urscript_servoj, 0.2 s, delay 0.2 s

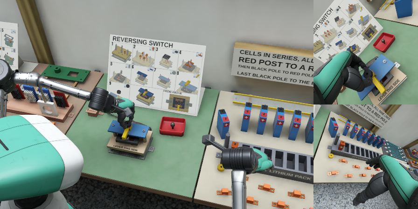R joints 74 65 -39 109 -113 90 -147, 535 -308 1069, 0 0 -100, 100 0 0, 96, tips 15 -12 123, 21 106 124, 4 106 125, -13 107 122, -28 104 102. L joints 137 53 -125 122 70 -68 84, 503 178 981, -1 -1 -100, -98 -19 1, 11, tips 15 -28 124, 15 -63 126, 6 -45 63, -10 -42 56, -22 -41 51. Torso joints 222. Base. Camera -41 -550 1926, 50 52 -69, 68 -73 -5
servoj([1.2847, 1.1349, -0.6738, 1.8975, -1.9768, 1.5645, -2.5700]) # right
rq_move(0) # right
set_thumb([0.015, -0.012, 0.123]) # right
set_index([0.021, 0.106, 0.124]) # right
set_middle([0.004, 0.106, 0.125]) # right
set_ring([-0.013, 0.107, 0.122]) # right
set_little([-0.028, 0.104, 0.102]) # right
servoj([2.3868, 0.9219, -2.1751, 2.1361, 1.2254, -1.1871, 1.4592]) # left
rq_move(226) # left
set_thumb([0.015, -0.028, 0.124]) # left
set_index([0.015, -0.063, 0.126]) # left
set_middle([0.006, -0.045, 0.063]) # left
set_ring([-0.010, -0.042, 0.056]) # left
set_little([-0.022, -0.041, 0.051]) # left
set_torso([0.222])
set_base([0.000, 0.000, 0.0000])

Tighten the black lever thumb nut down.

servoj([1.2833, 1.1366, -0.6734, 1.8969, -1.9763, 1.5626, -2.5716]) # right
servoj([2.3704, 1.0212, -2.1634, 2.1406, 1.2530, -1.0314, 1.1379]) # left
rq_move(255) # left
set_thumb([0.017, -0.048, 0.117]) # left
set_index([0.019, -0.041, 0.118]) # left
set_little([-0.021, -0.041, 0.050]) # left
set_base([0.000, 0.000, 0.0002])
